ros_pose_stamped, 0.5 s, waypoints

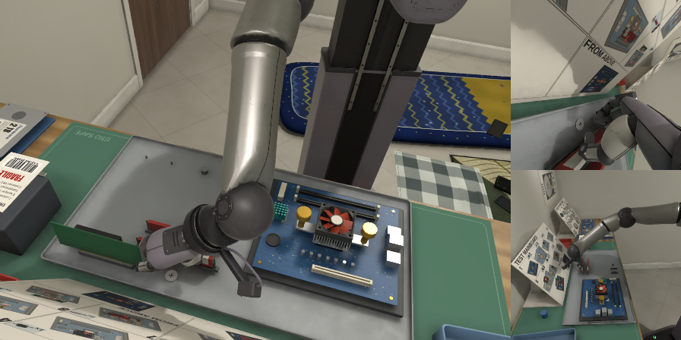R 540 -443 833, -30 -6 -95, 21 -98 0, 15, tips 14 21 90, 14 59 91, 5 37 62, -8 34 55. Base. Camera 832 -347 1361, -69 4 -73, 0 100 6
pose: {position: {x: 0.5402, y: -0.4428, z: 0.8325}, orientation: {x: 0.982, y: 0.105, z: -0.154, w: 0.015}}
gripper: {position: 0.0147}
thumb: {thumb_x: 0.0141, thumb_y: 0.0205, thumb_z: 0.0903}
index: {index_x: 0.0144, index_y: 0.0591, index_z: 0.0913}
middle: {middle_x: 0.0048, middle_y: 0.0366, middle_z: 0.0622}
ring: {ring_x: -0.0083, ring_y: 0.0340, ring_z: 0.0554}
base: {forward: 0.0000, left: 0.0000, turn_left: 0.000}

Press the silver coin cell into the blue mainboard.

pose: {position: {x: 0.5408, y: -0.4450, z: 0.8294}, orientation: {x: 0.982, y: 0.104, z: -0.155, w: 0.016}}
gripper: {position: 0.0148}
thumb: {thumb_x: 0.0141, thumb_y: 0.0208, thumb_z: 0.0904}
index: {index_x: 0.0144, index_y: 0.0592, index_z: 0.0913}
middle: {middle_x: 0.0047, middle_y: 0.0366, middle_z: 0.0622}
ring: {ring_x: -0.0083, ring_y: 0.0341, ring_z: 0.0551}
base: {forward: 0.0000, left: 0.0001, turn_left: 0.000}
